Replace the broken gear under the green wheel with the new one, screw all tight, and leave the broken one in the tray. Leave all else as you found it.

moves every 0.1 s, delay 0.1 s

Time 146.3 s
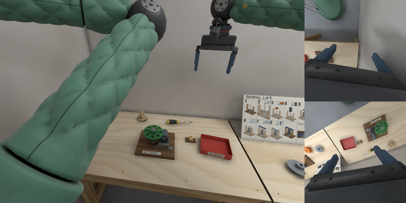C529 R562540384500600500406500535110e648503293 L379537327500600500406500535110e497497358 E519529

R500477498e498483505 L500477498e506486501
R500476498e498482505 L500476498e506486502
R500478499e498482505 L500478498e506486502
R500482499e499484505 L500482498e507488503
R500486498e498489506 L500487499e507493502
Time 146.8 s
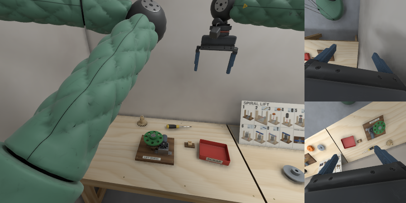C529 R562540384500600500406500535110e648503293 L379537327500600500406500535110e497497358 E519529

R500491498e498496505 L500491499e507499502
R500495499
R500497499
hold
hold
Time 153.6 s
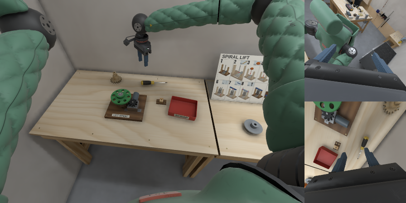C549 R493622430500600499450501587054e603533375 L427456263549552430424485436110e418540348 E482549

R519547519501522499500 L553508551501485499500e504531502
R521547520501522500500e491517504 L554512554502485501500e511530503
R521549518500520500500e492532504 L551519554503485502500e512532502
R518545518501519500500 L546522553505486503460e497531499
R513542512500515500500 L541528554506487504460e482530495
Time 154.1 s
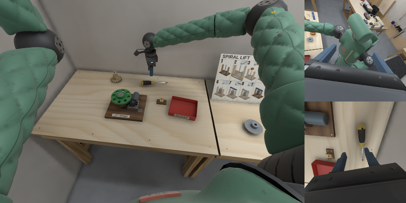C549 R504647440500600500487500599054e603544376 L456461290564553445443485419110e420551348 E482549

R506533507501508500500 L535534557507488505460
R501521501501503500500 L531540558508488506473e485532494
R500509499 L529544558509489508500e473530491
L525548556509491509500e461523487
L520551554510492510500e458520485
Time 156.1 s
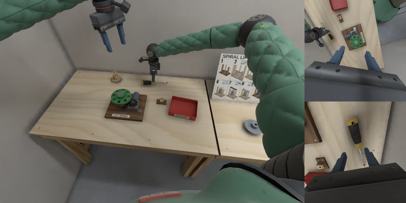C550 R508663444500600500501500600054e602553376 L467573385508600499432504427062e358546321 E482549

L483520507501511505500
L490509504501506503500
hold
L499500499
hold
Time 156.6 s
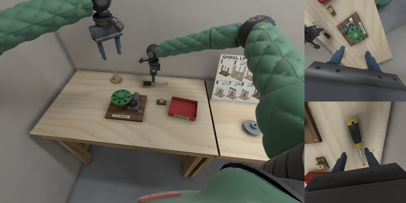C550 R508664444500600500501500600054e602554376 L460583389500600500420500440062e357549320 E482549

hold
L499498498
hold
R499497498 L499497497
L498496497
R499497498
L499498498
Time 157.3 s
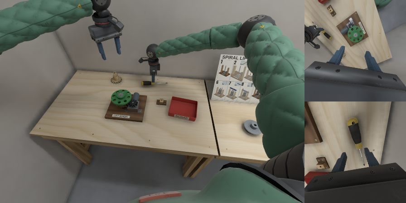C550 R508664444500600500501500600054e602554376 L460583389500600500421500439062e356549319 E482549

hold
hold
R499509503500498499500
R498520508500496499500
R497529508500496500500
R498531506500497500500
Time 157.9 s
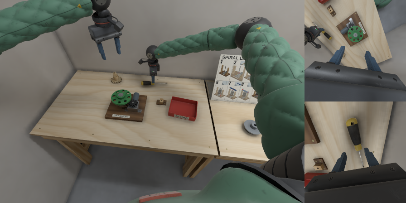C549 R507668445501600500498500600054e600556377 L460583389500600500421500439062e356549320 E482549

R499526502
R500514500
R500504499
hold
R499498498
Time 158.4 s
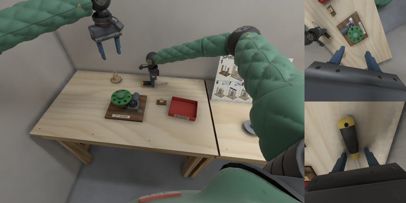C550 R507679447501600499496501600054e596563378 L460583389500600500421500439062e357549319 E482549

R500498499500500500460
R500499499500500500460
R500498499500500500460
R499498498500500500473
hold
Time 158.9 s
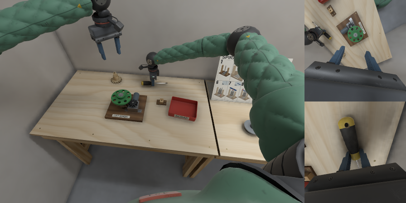C550 R507679447500600499496501600027e596563378 L460583389500600500421500439062e357549319 E482549

hold
R499484495
R497468490500500502500
R492452484500498506500
R487445478499496510500e518483496
R480442474498494515500
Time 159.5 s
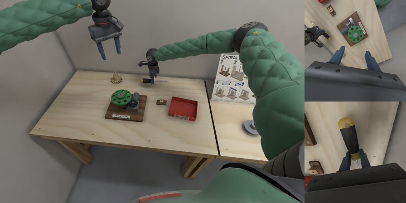C550 R506669444497600500495500600026e602558376 L460583389500600500421500439062e357549319 E482549

R474445471497492520500
R471446470496491523500 L499498499
R471446469495490523500
R471447468494490523500e515511493
R470447467493490524500e512513494
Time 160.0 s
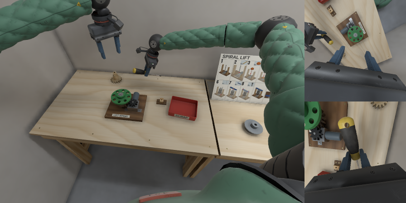C549 R493640430465593493481500598026e617553370 L460582389500600500421500439062e356549320 E482549

R467448464491490526500 Le502502502
R465452460489489528500
R461458454487487532500
R461468451485486533500 L500500498500501500500
R460477449482485534500
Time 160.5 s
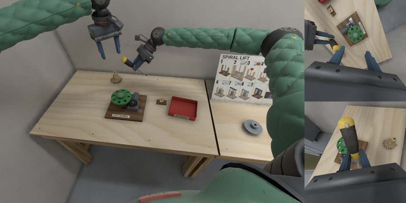C549 R476616412430565471462501592026e624563366 L459582389500600500421500439062e356549320 E482549

R461484449480485533500
R466491456481487528500
R474494466485491522500
R486496480491495513500
R494498490496498506500
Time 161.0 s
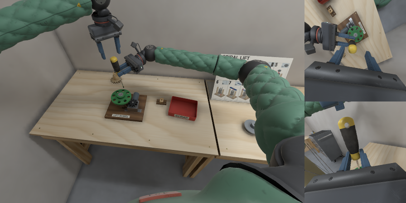C550 R458608390420513442441501581026e615593363 L460582389500600500420500440062e356549319 E482549

hold
hold
hold
R499499499
hold
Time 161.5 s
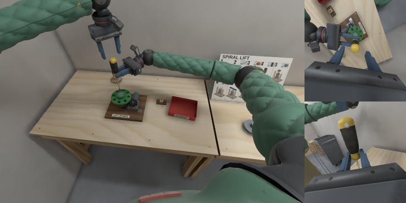C549 R457608388420506440440500580026e613597363 L460582389500600500420500440062e356549320 E482549

R499499498
R499499498e493499504
Re493499504
hold
hold
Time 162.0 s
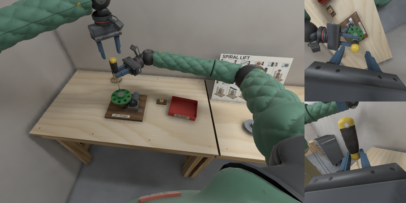C549 R457608388420506440440500580026e613596363 L460582389500600500420500440062e356549320 E482549

L497512499
L496527500
L496539500
L497542500
L498533499
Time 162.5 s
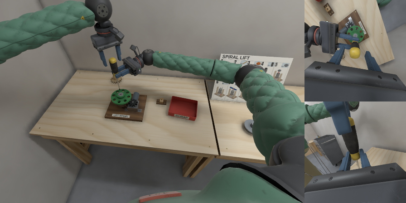C549 R457608388420506440440500580026e613596363 L459594390500600500420500440062e356554319 E482549

L500521498
L500508498
hold
hold
L500498498500500499460
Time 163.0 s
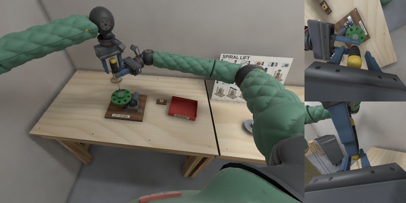C549 R457608388420506440440500580026e613596363 L458602390500600500420500440062e355559318 E482549

L500499498500500499460
L499499499500500500460
L499498499500500500460
L500498498500500500471
hold
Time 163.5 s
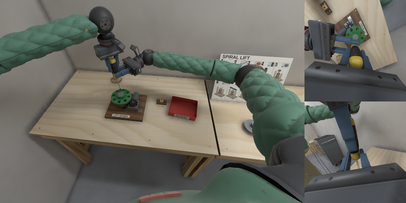C549 R457608388420506440440501580026e613596363 L458602390500600500420500440029e355559318 E482549

hold
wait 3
R499499499500500500536
hold
hold
L499498499
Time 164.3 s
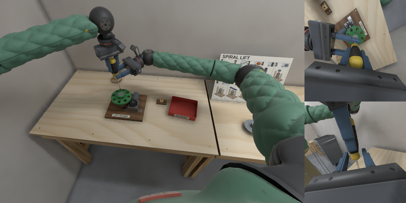C549 R457608388420506440440500580051e613596363 L459602390500600500420500440029e355559318 E482549

hold
hold
R505498503
R516498512
R529498522 L500498498501505500500
R539499530 L500499498501513500500
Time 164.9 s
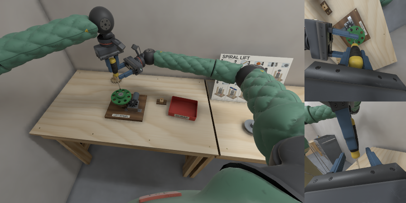C549 R460608390420506440440500580062e615596363 L459602390500600500420500440029e355559318 E482549

R540498531e509494498 L500499498500526500500
R533499525 L499499498500539500500
R520499515 L499499498500546500500
R507499505 L498500498501548500500
R500498500 L499499498501542500500
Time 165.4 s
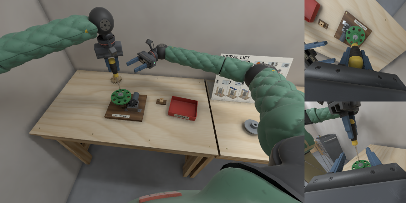C549 R477608403420506440440500580062e621593360 L458602389500600500401500487029e354559318 E482549

R499498498 L499499498500531500500
L500499498500519500500
L500499499500508500500
hold
hold
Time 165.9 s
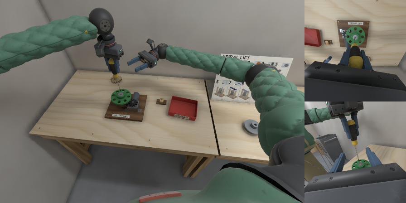C549 R477608404420506440440500580062e622593360 L458603389501600501406500535029e354559318 E482549

hold
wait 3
R500497498
hold
hold
R499499499
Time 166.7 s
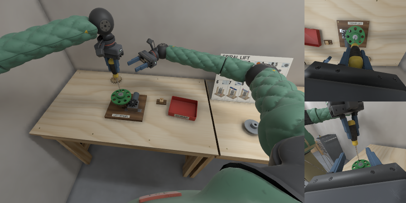C549 R477608404420506440440500580062e622593360 L458603389501600500406500535029e354559318 E482549

R500500498501499498480 L499499498
R508505492507494492500 L499505498
R519511485514489485500 L499511499500500501500
R530518480522484478500 L499513499
R538522477528481475500e502458511 L499511499501501501500
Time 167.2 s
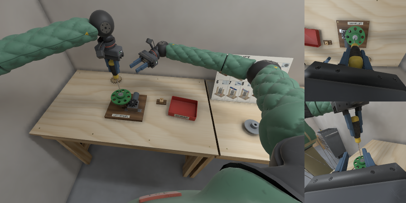C549 R481611401426520435434500575042e623588361 L458605389500600500406500535029e354560317 E482549

R541523477533479474500 L499508498
R543523479535478476500 L499505498501499501500
R542522480537478478500 L500502498500495500500
R541521483538478481500 L499501499500487500500
R538519485538479485500 L499501499500470500500
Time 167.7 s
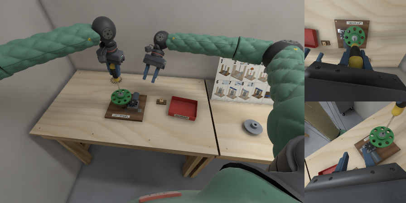C549 R501623390470578445412500547042e630568362 L458609390499600502406498533029e354562318 E482549

R536518487537480488500e517483491 L499501499499452500500e505505504
R529513489531483492500 L499501499500443500500
R522508492525487495500 L499501499500441500500
R512504495515492497500 L499501499500441500500
R504501497 L499501499500440501500
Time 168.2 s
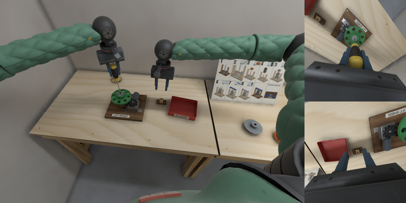C549 R518631384499600494401500517042e640560356 L458609390499600499409499458029e355563318 E482549

L499501499501441501500
R499498499500500500500 L498501499501441501500
L499501498501440501500
L499501498501441501500
L499501498501440501500
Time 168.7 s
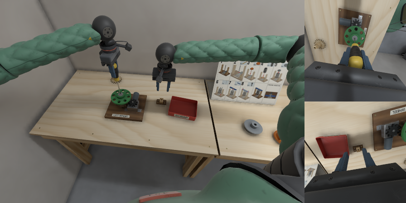C549 R519632384500600500401500514042e641560355 L458609390499600498490498401029e355566318 E482549

L499501499500442500500
L499501499500441500500
L499501499500440500500
L499501499501441501500
L499501499501442501500
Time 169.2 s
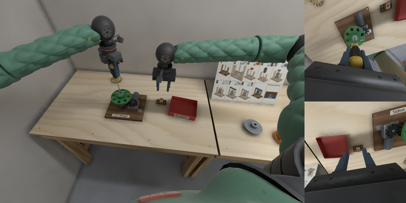C549 R519632384500600500401500514042e641560355 L458609390501600498581498441029e356570318 E482549

L499501499501442501500
L499501499501441500500
L499501499501441500500
L498501499500441500500e504509501
L499501500500440501500
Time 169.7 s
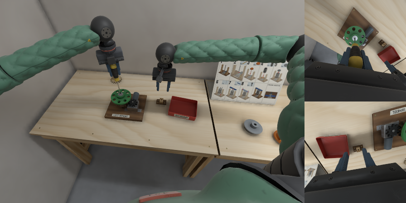C549 R519632384500600500401500514042e641560356 L458609390502600500593498538029e356574317 E482549

L499501499500442501500
L499501499501444501500
L498501499501462500500
L498501499501484500500
hold
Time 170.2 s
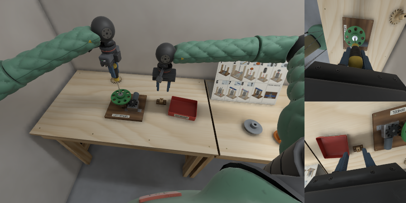C549 R519632384500600500401500514042e641560355 L458609390501600501525499597029e357578317 E482549

hold
hold
hold
R500499499
R500500499
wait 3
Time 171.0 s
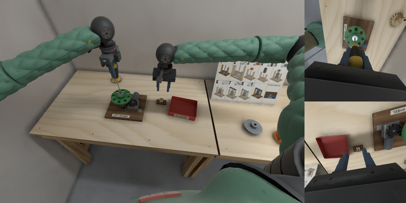C549 R519633384500600500401500514042e641560355 L458609390502600501521499598029e357578317 E482549

L499496499e501493503
L500492498500503500500e499482504
L500492498500519500500e499476505
L499494498500537500500
R500498498 L499497498500548500500
